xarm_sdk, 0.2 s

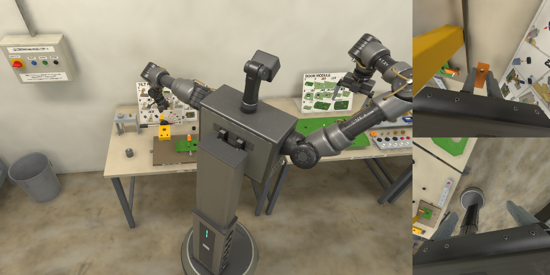R 410 -284 652, 0 0 -100, 0 -100 0, 110. L 254 688 121, 11 -40 -91, 77 61 -18, 23. Base. Camera -694 -362 1341, 56 42 -71, 63 -78 3
right.set_servo_cartesian([409.7, -284.3, 651.7, -179.9, 0.0, 0.0])
right.set_gripper_position(850)
left.set_servo_cartesian([254.1, 688.1, 120.6, -168.9, 22.3, 132.7])
left.set_gripper_position(179)
base.move(0.0, 0.0, 0.0)

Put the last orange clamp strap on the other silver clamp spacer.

right.set_servo_cartesian([409.3, -284.6, 651.8, -179.9, 0.0, 0.0])
left.set_servo_cartesian([277.4, 648.3, 157.6, -158.5, 25.0, 146.4])
left.set_gripper_position(108)
